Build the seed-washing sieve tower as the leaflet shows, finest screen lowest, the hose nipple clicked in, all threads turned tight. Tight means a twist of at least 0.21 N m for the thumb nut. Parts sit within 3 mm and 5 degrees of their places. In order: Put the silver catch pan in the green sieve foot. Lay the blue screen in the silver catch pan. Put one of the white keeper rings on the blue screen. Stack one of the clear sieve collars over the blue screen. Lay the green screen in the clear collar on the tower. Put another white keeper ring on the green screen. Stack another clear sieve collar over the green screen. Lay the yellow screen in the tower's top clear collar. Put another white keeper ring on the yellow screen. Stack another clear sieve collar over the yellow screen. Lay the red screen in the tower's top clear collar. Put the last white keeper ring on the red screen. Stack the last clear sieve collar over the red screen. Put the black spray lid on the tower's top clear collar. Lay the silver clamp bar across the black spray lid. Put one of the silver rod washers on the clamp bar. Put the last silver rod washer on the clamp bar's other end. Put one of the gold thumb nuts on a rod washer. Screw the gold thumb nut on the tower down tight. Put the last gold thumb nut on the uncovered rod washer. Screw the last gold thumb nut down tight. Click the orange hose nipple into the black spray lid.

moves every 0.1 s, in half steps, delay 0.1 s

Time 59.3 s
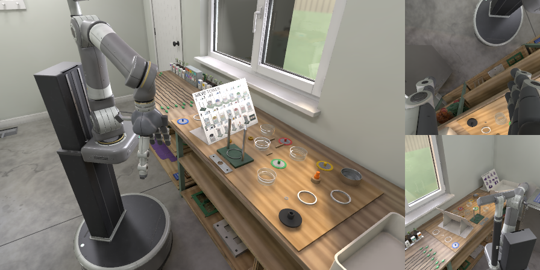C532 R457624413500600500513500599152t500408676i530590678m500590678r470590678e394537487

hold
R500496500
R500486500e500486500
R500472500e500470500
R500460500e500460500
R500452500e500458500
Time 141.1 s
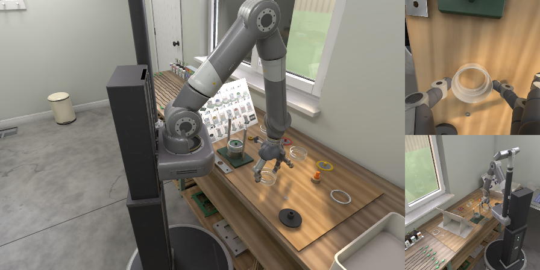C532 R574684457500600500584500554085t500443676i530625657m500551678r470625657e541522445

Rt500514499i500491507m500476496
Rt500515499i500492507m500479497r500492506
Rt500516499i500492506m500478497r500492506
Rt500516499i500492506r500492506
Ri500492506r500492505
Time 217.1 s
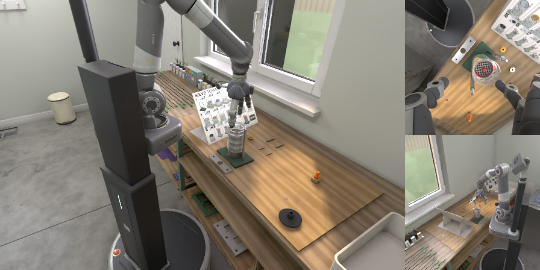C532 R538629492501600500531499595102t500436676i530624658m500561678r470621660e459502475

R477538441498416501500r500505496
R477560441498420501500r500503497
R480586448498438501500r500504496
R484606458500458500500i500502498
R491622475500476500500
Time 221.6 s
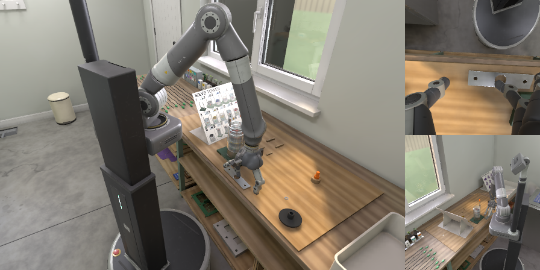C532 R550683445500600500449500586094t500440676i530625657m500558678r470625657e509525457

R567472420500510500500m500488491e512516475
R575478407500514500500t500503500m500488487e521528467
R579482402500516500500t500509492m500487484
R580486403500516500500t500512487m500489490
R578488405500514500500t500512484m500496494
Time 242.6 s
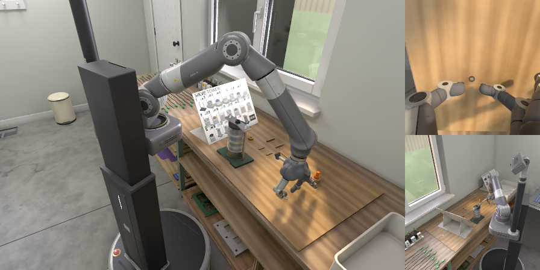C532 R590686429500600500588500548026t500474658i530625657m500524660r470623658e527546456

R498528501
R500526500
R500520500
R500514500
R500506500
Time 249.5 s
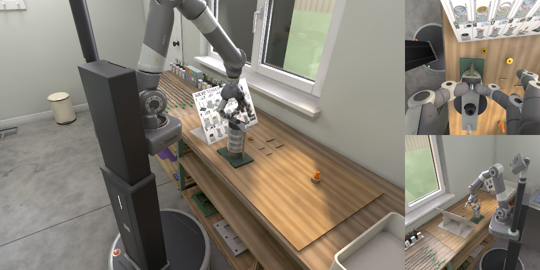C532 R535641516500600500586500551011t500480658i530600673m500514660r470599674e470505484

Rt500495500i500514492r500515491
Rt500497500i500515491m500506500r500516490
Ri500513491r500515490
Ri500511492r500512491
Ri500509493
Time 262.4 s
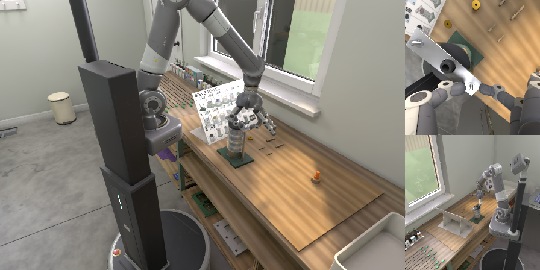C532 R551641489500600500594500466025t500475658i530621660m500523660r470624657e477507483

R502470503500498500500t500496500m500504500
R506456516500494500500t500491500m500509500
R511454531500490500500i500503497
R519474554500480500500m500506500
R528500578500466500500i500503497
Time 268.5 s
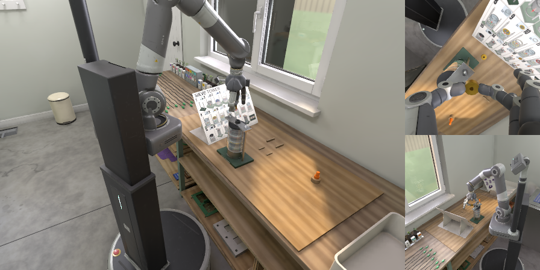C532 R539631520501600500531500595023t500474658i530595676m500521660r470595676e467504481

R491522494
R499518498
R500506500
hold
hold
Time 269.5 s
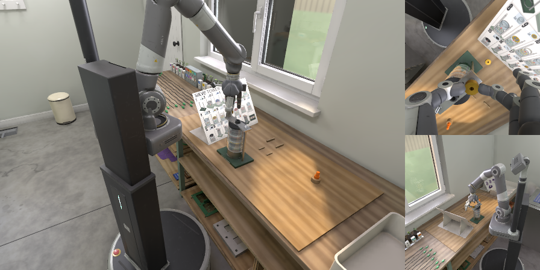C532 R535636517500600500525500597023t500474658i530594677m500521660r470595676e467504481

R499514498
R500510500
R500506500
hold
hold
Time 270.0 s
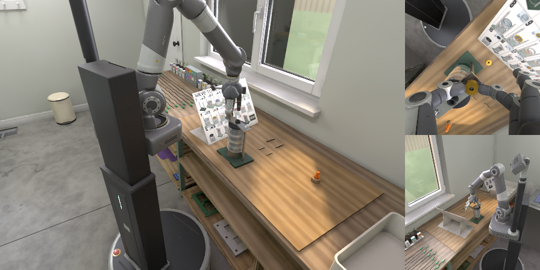C532 R535639516500600500525500597023t500474658i530594677m500520660r470595676e469505482

R500504500500526500500
R500504500500556500500
R502502499500578500500
R501502497500594500500t500507498m500489495
R501502497500602500500
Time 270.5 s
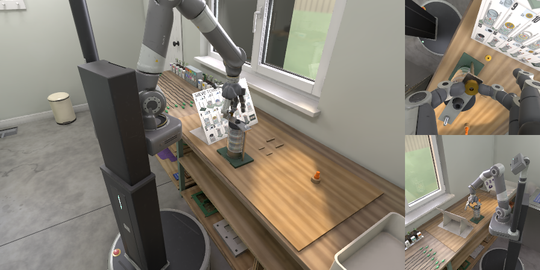C532 R535639516500600500558500582023t500474658i530594677m500520659r470595676e469505482

R501502497500602500500
R501502497500600500500
R499504498500600500500
R499504498500584500500
R499502498500554500500
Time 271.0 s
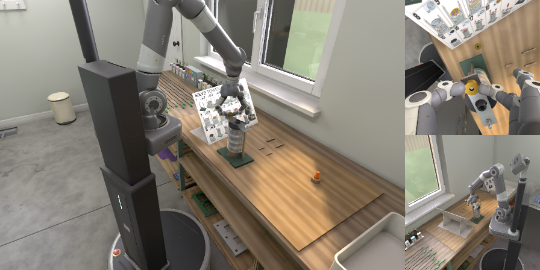C532 R535639516500600500600500501022t500474658i530594677m500520659r470595676e468505483

R499502498500526500500t500503499m500494498
Rt500501500m500499500
R500502500500498500500t500498500m500501500
R500502500500490500500t500497500m500502500
R500500500500468500500t500496500m500503500
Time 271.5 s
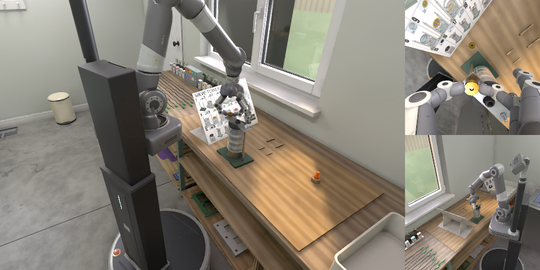C532 R535639516500600500597500476024t500474658i530594677m500521660r470595676e468505484

R500498500501434502500i500502499m500504500r500502499
R500498500500410500500t500497500m500504500
R499498503500404500500t500499500i500504498r500504498
R499498503500402500500t500501500i500515492r500516492
R498498501500402500500t500501500i500520489r500520489
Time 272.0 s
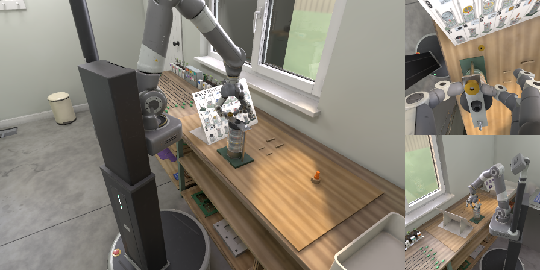C532 R535639516500600500592500538033t500470658i530596676m500526660r470596675e468505483

R499498498500404500500i500519488r500516490
R498500501500404500500i500514489r500514489
R498500501500404500500i500506495r500510492
R498500501500402500500i500511491r500508493
R500500500500402500500r500504497
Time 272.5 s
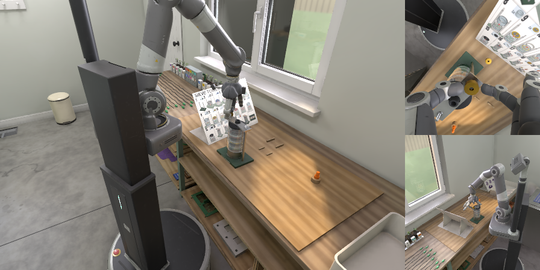C532 R534639516500600500525500597033t500470658i530616665m500527660r470620661e469504482

R499500498500404500500i500508493r500502498
R499500498500404500500
R499500498500404500500i500502498
R498500501500404500500
R499500498500404500500
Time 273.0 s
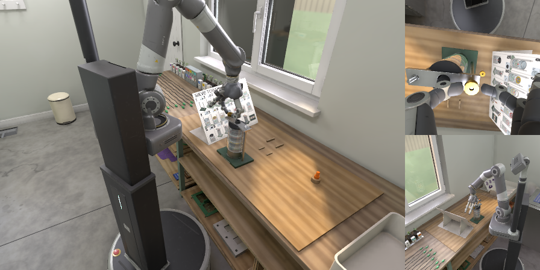C532 R534639516500600500437500578033t500470658i530625657m500527660r470624657e469504481

R499500498500404500500t500502500m500499500
R499500498500432500500t500510500m500490500e506500491
R500500500500470500500t500503500i500498502m500496499r500499501
Rt500506497i500494505m500490495r500496503
Rt500510494i500493506m500484490r500494505
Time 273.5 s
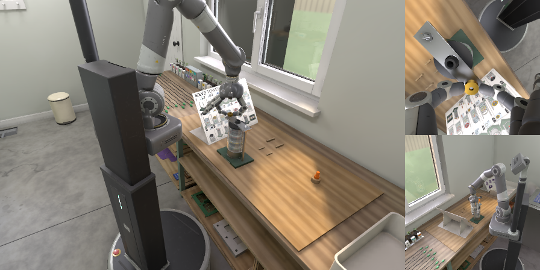C532 R534639516500600500402500520025t500474658i530625657m500522660r470624657e470504479

Rt500513493i500493506m500480489r500492506
Ri500492506m500483491r500492506
Rt500515493i500492506m500480490r500492506
R498498501499530498500t500515493i500492506m500479490r500492505
R499500503499570498500i500492505r500492505
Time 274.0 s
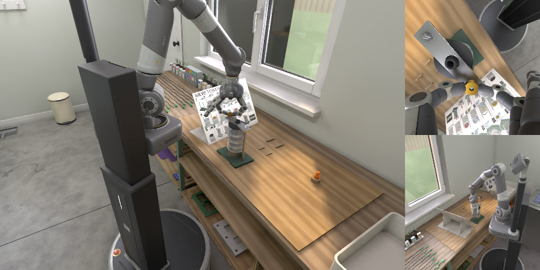C532 R534639516500600500402500520022t500475657i530615665m500520658r470615664e470504479

R499500503500594500500i500492505r500492505
R499500503500600500500
R501500502500600500500i500493504r500494504
R501500502500598500500r500494504
R501500502500598500500r500493504
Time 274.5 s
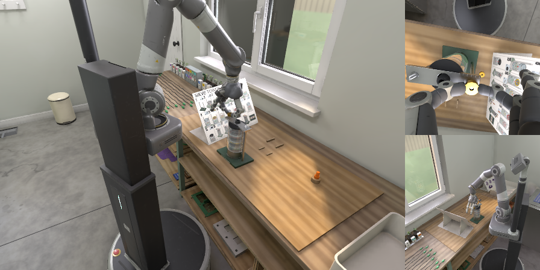C532 R534639516500600500448500585021t500475657i530604672m500520658r470604671e469504480

R501500502499598498500i500497502r500493504
R503500501499598498500
R503500501500598500500
R503500501500598500500t500515492i500500499r500498501
R502500499498598501500
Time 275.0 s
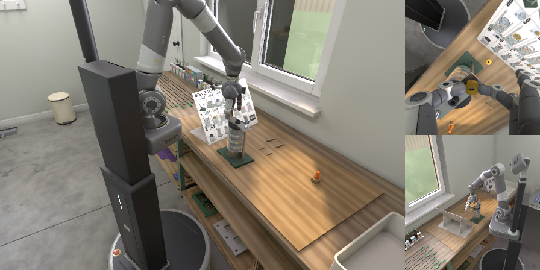C532 R534639516500600500538500593021t500475657i530599675m500520658r470596676e469504482

R502500499498598501500
R502500499500598500500i500497501
R501500497500598500500
R501500497500598500500
R501500497500596500500
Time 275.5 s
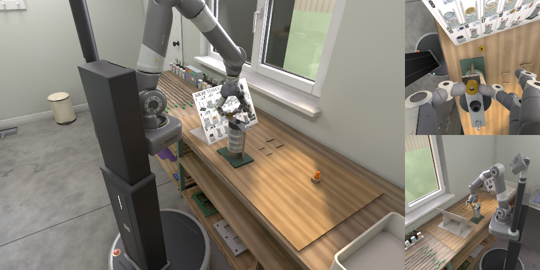C532 R535639516500600500597500524021t500476657i530597675m500520659r470595676e468504483

R501500497500570500500
R501500497500538500500t500512494i500499501m500483491
R501500497500516500500t500505498i500499500m500493497
R499500498498502501500t500499500i500501500m500500501
R499500498498492501500t500498500i500501500m500502500
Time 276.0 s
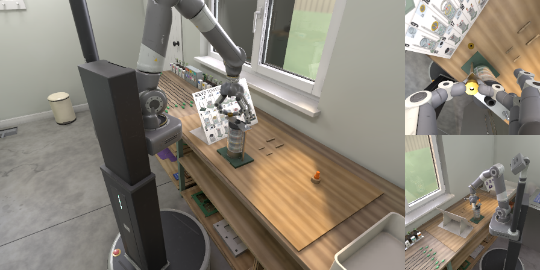C532 R535639516500600501596500470021t500476657i530596676m500520659r470595676e468504484

R500500500500484500500t500497500m500503500
R500500500500452500500t500496499m500504499
R500500500500418500500i500499500
R501500502501404502500t500497500
R499500503501400502500t500499500i500509495m500501500r500510495
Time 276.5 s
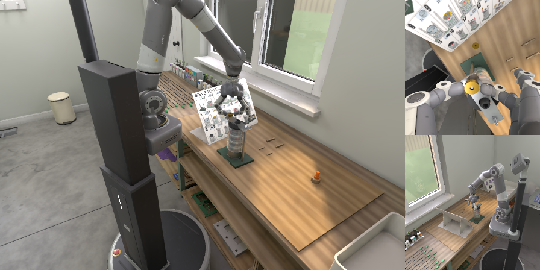C532 R535639516500600500600500505030t500471657i530596676m500525659r470595676e468504483

R500500500500400500500t500500501i500517491m500501501r500517491
R498500501500402500500i500520488m500501501r500519489
R498500501500402500500i500516489r500516489
R498500501500400500500i500510492r500512491
R498500501500400500500i500509492r500510492
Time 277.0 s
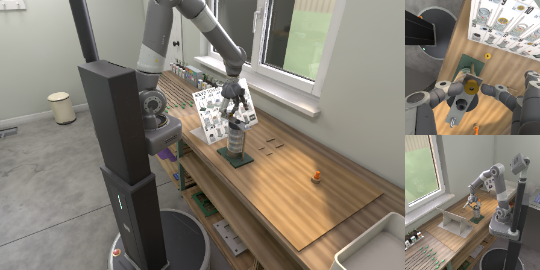C532 R535639516500600500554500584033t500470658i530615665m500526660r470614666e469504482

R497500499500402500500r500507494
R499500498500402500500
R500500500500402500500i500502498
R500500500500400500500
R499500498500402500500
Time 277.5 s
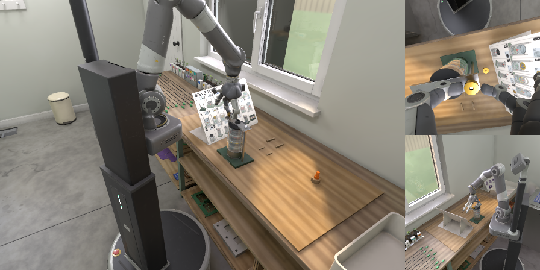C532 R534639516500600500463500593033t500470658i530624657m500526660r470624658e469504481

R499500498500402500500i500501500
R499500498500402500500
R499500498500402500500
R500500500500402500500
R500500500500420500500
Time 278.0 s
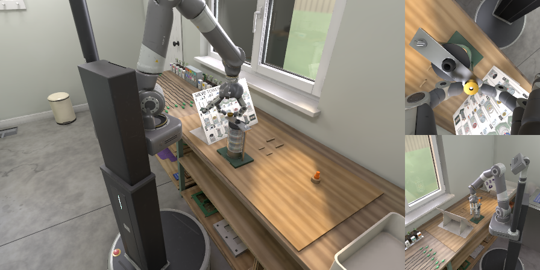C532 R534639516500600500403500524033t500470658i530625656m500526660r470624657e469504480

R500500500500454500500
R500500500500478500500e505500489
R499500498500486500500e509502482
R501500497500488500500e512502478
R500500500500486500500e514504474
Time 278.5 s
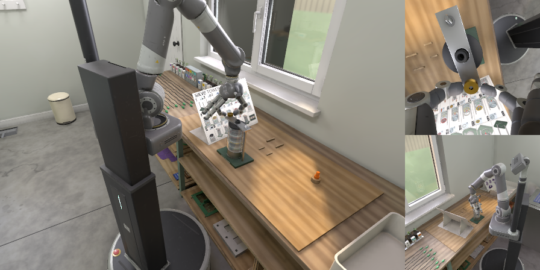C532 R534639516500600500402500480033t500470658i530625657m500526660r470624657e470504477

R500500500500486500500e516504470
R500500500500486500500e518504469
R500500500500486500500e519506468
R500500500500486500500e519508468
R502500499500486500500e518508466
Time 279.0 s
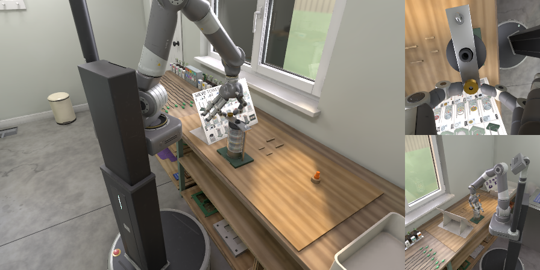C532 R534639516500600499406500467033t500470658i530625657m500526660r470624657e475505470

R500500500501486502500e519508468
R500500500501486502500e519510468
R500500500500486500500e520510465
R500500500500486500500e522512464
R500500500500486500500t500505500m500496500e521512467
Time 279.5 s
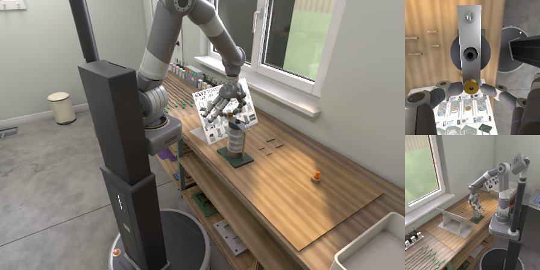C532 R534639516500600500411500454033t500470658i530625657m500526660r470624657e480508461

R500500500500490500500
R500500500500496500500t500505500m500495500e507504488
Rt500499500m500495501e504504492
Rm500495500
Rt500502498i500499501m500496498
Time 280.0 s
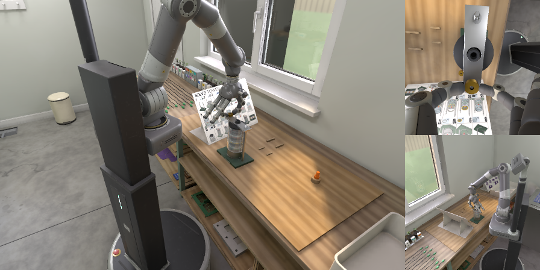C532 R534639516500600500415500448025t500473658i530625657m500522660r470624657e483510455

Rt500509495i500496503m500488493r500494505
R500500500500506500500t500511495i500491507m500487493r500493506
R500500500500546500500t500507497i500492507m500492496r500493506
R498500501500590500500t500509497i500492506m500489495r500492506
R499498503500610500500i500492506r500492506
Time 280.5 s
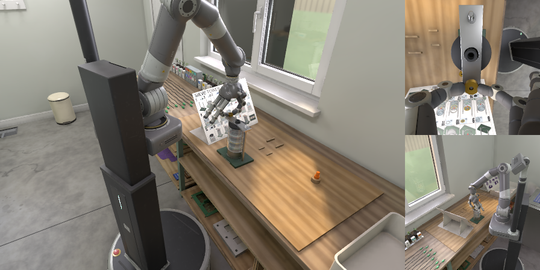C532 R534639516500600500408500461022t500474657i530618663m500520659r470618662e482510457

R501498502500612500500t500511496i500492506m500486493r500492506
R500500500500608500500t500512495i500497502m500483492r500492505
R499500503500608500500t500514494m500480489r500492505
R501500502500606500500t500515492m500477487r500493504
R501500502500604500500t500515493i500499501r500493504
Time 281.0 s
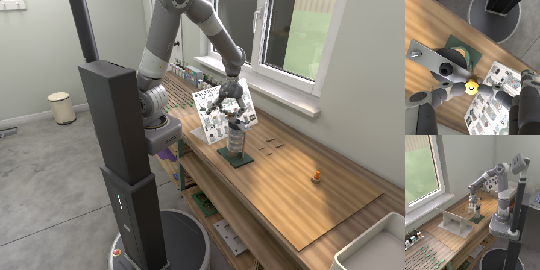C532 R534639516500600500420500560021t500475658i530608670m500520659r470607671e477506467

R501500502500602500500i500497502r500494503
R501500502500602500500r500495502e495498511
R500500500500604500500i500499500r500496502
R500500500500604500500r500496502
R500500500500604500500i500499500r500496502
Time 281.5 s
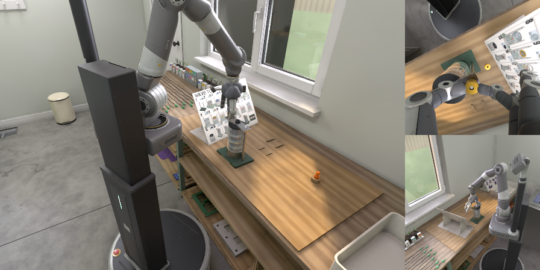C532 R535639516500600500506500600021t500475657i530605672m500520659r470598675e475506471

R500500500500602500500i500496502r500497501
R500500500500602500500i500494503
R500500500500600500500
R500500500500600500500i500495502
R500500500500598500500i500496502
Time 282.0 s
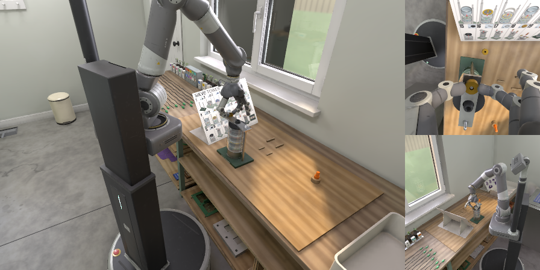C532 R535639516500600500586500550021t500475658i530601674m500520659r470594676e473505475

R500498500500598500500i500496502
R500498500500584500500e500500500
R500500500500554500500
R500500500500526500500t500508496m500486493
Rt500501500i500501500m500498500
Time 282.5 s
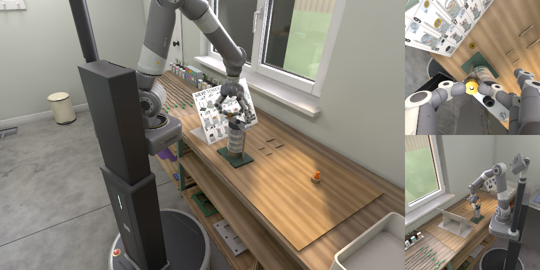C532 R535639516500600501596500474021t500476658i530596676m500520660r470594676e472505476

R500500500500496500500t500498500m500501500
R500500500500490500500t500497500m500502500
R500500500500470500500t500496499m500503499
R501500502500436500500t500495500i500506496m500505500r500507497
R501500502500410500500i500514492m500505500r500517491
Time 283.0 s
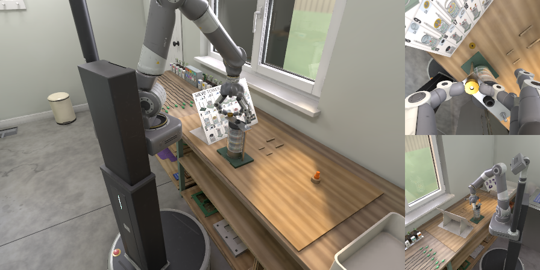C532 R535639516500600501598500481027t500472658i530597676m500523660r470594676e472505475

R500500500500402500500t500499500i500520487r500520488
R498500501500402500500m500501500r500519487
R498500501500400500500t500501500i500513490r500515489
R498500501500398500500i500509492r500510492
R500500500500396500500i500507494r500506495e509502484
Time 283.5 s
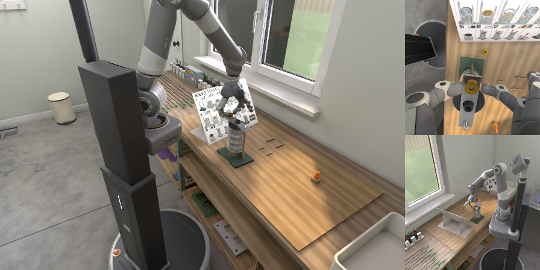C532 R535639516500600500575500566034t500470657i530617663m500527660r470618662e473505474

R498500501500396500500r500503497
R500500500500398500500
R498500501500398500500
R497500499500398500500
R497500499500396500500e508504480
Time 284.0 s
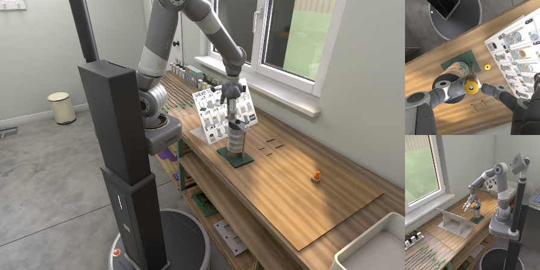C532 R534639517500600500486500599034t500470658i530624657m500527660r470624657e475506471

R499500498500396500500
R499500498500398500500
R499500498500398500500
R499500498500394500500e516506473
R501500497500394500500
